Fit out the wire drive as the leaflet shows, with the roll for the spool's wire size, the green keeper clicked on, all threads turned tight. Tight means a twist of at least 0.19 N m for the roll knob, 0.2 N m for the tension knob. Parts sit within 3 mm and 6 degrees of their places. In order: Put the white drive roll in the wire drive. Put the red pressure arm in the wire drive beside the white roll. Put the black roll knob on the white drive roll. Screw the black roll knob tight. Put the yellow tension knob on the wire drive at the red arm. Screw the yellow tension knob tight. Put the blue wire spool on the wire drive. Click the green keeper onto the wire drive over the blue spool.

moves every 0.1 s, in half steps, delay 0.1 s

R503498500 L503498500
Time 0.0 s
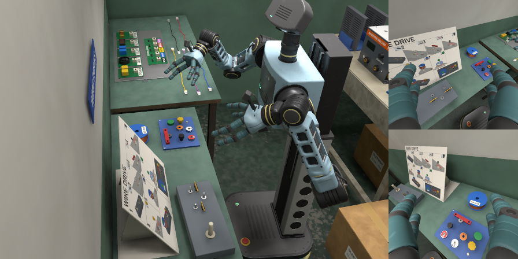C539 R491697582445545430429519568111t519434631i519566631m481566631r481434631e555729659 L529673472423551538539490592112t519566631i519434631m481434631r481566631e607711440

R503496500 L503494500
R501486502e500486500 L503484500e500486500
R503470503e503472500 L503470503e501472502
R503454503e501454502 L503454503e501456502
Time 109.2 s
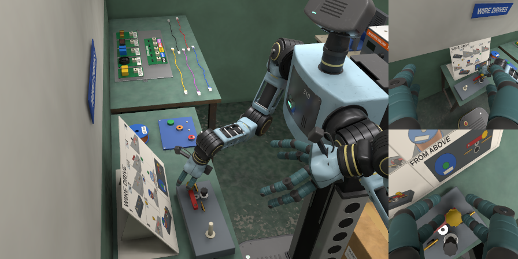C539 R499742479467593514539500592037t518473631i519527631m481522629r481478629e565712528 L546638386420551530530490595112t519566631i519434631m481434631r481566631e627676363

R500498500500472500500m500503501e514504504
R500500497500442500500m500504501r500498501
R501500494500406500500m500503501
R502500490501380502500
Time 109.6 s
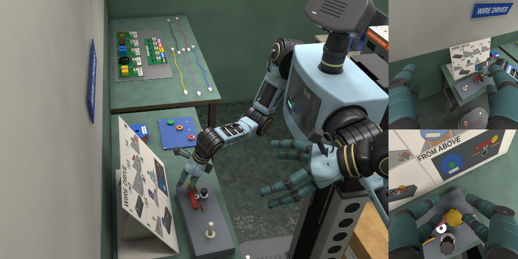C539 R499742478465593508522500598038t518473631i519527631m481525630r481473631e566712529 L546638386420551530530490595112t519566631i519434631m481434631r481566631e627676363

R504498489500362503500
R507498487498354501500e463484594
R510498490498350501500e452474590
R512498490498350501500
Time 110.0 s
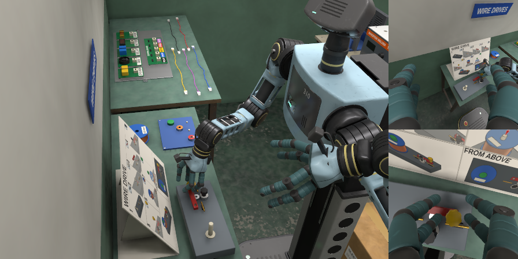C539 R499743476468593482450499587038t518473631i519527631m481526631r481473631e563712542 L546638387420551530530490595112t519566631i519434631m481434631r481566631e627676363

R513498494497350500500
R516498497497350500500
R516498500496350498500
R515498503496348498500
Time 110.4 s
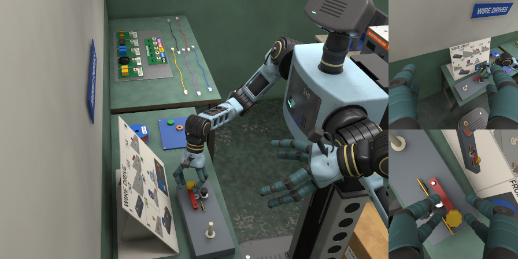C539 R502743474491593465402499522038t518473631i519527631m481526631r481473631e554707552 L546638386420551530530490595112t519566631i519434631m481434631r481566631e627676363

R515496506497348497500e420446490
R515496509497348497500
R513496513499350498500
R510496515499350498500
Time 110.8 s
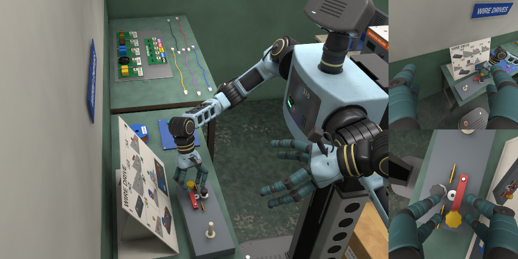C539 R505743474518593468413500451038t518473631i519527631m481526631r481473631e542699551 L546638386420551530530490595112t519566631i519434631m481434631r481566631e627676363

R508496517499350498500
R505496519502350499500
R502496519502350499500
R499496518502350499500
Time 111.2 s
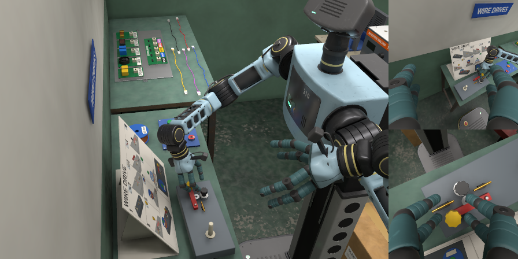C539 R507743477537593495487500401038t518473631i519527631m481526631r481473631e533691543 L546638386420551530529490595112t519566631i519434631m481434631r481566631e627676363

R495498517502350499500e466452448
R494498515502350499500e465444459
R490498513500350500500e469446471
R487498513502350499500e476454483
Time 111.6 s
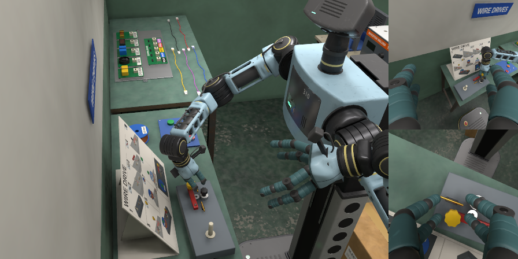C539 R506742480531593521557500418038t518473631i519527631m481526631r481473631e527684534 L546638386420551530530490595112t519566631i519434631m481434631r481566631e627676363

R488498510502350499500e481462495
R488498507502352499500
R490498503502364499500
R491500502502382499500
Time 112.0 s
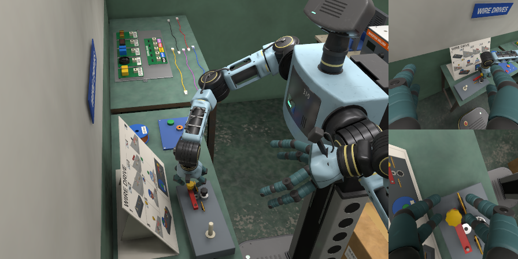C539 R503742481501593538600500496038t518473631i519527631m481526631r481473631e523677533 L546638386420551530530490595112t519566631i519434631m481434631r481566631e627676363

R494500502500420500500
R498500501500456500500
hold
R501498502
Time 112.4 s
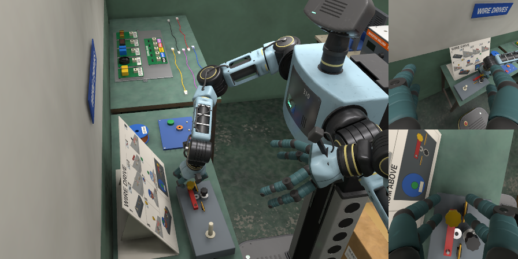C539 R501742481485592535592500539038t518473631i519527631m481526631r481473631e522674536 L546638387420551530530490595112t519566631i519434631m481434631r481566631e627676363

hold
hold
Rt500505500i500495500m500496500r500505500
hold
Rt500505500i500495500r500505500
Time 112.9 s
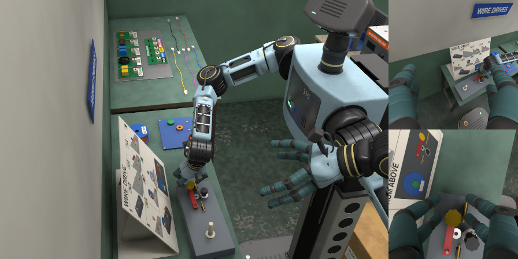C539 R501742481485592535592500540036t518474631i519526631m481526631r481474631e522674536 L546638386420551530530490595112t519566631i519434631m481434631r481566631e627676363

Rt500505500i500495500m500496500r500505500
Ri500496500m500496500r500504500
hold
Rt500503499i500495498m500495499r500507498
